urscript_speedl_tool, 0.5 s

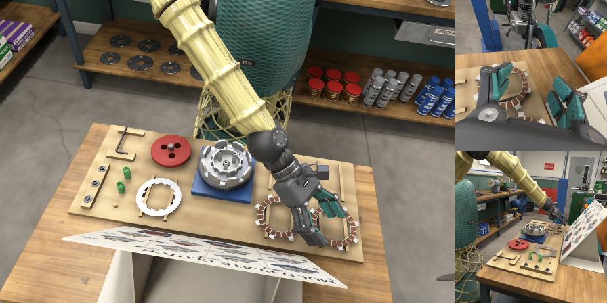R 269 673 342, 62 59 -51, -63 0 -77, 79. Camera 752, 6 78 63, 100 -8 0

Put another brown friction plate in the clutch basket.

speedl(in_tool([-0.010, 0.001, 0.039, 0.00, 0.00, 0.00]), a=5)
rq_move(186)
